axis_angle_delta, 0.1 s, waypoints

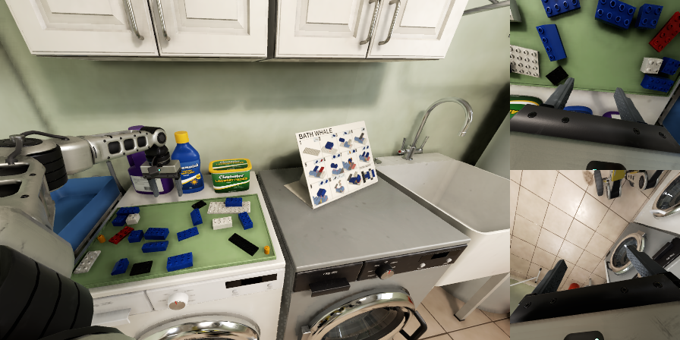R 278 -292 1088, 0 0 -100, 0 100 0, 110. L 373 628 941, 0 0 -100, -61 79 0, 74. Base. Head 36 29. Camera 114 54 1333, 71 52 -48, 59 -81 0

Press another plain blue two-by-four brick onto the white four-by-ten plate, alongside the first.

right position: 0.0 0.0 0.0
left position: -5.3 5.7 -0.1; rotation: 0.96 0.23 -0.15 0.4
head: -0.9 0.2
